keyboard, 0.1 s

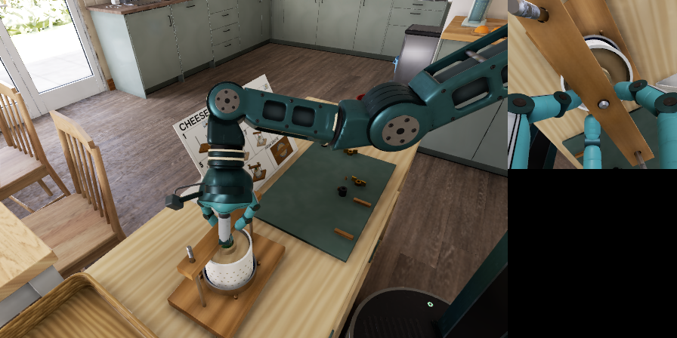R -62 444 380, -4 100 5, 4 -4 100, 34, tips 0 -21 148, 30 17 152, -17 10 148. Base. Camera 626, -2 61 79, 100 3 0

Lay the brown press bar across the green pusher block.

> x15 thumb 0 -7 3 index 7 4 4 middle -7 4 4
